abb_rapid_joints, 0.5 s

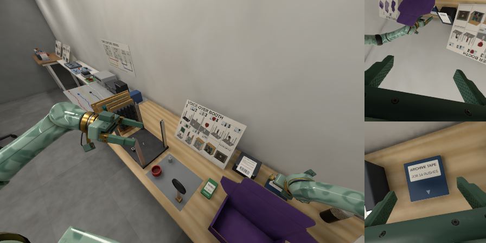R joints 69 56 -114 94 48 -60 -58, 454 -399 101, 40 -26 -88, -54 -84 0, 110. L joints 1 61 5 118 -76 75 -64, 369 238 422, 20 -93 -32, 91 30 -30, 110. Torso joints 487. Base. Camera 109 18 733, 74 16 -66, 22 -98 0
T_ROB_R: MoveAbsJ [68.9,55.6,-114.0,93.5,48.4,-59.8,-58.2], vmax, fine, tool0;
T_ROB_R: g_MoveTo 110.0;
T_ROB_L: MoveAbsJ [1.2,61.3,4.7,118.1,-76.2,75.5,-63.5], vmax, fine, tool0;
T_ROB_L: g_MoveTo 110.0;
Set_torso [487.3];
Set_base [0.0,0.0,0.0];

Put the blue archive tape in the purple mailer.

T_ROB_R: MoveAbsJ [63.9,48.2,-114.1,76.5,47.0,-48.0,-64.3], vmax, fine, tool0;
Set_base [0.0,-0.1,0.0];
